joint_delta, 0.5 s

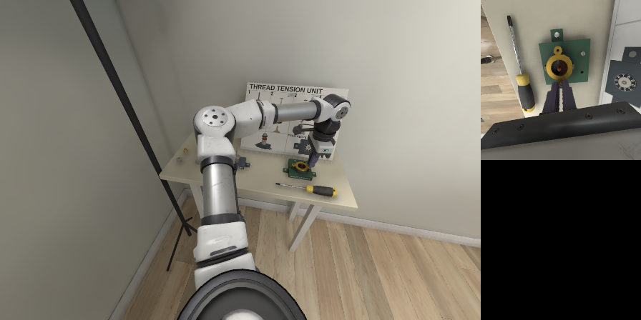R joints -17 109 93 90 71 87 -160, 720 -265 63, 0 0 -100, 100 -4 0, 8. Torso joints 537. Base. Head 1 42. Camera 253 2 495, 74 2 -67, 2 -100 0

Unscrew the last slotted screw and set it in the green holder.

R519483491435516528737492 B500500500
